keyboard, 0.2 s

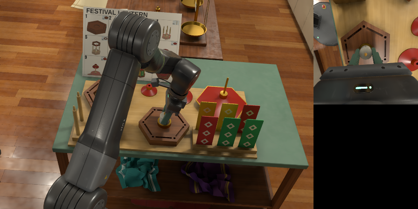R 85 959 893, -26 97 1, 4 0 100, 35. Base. Camera 1039, 4 71 71, 100 -6 0

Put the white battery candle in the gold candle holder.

> f1 z15
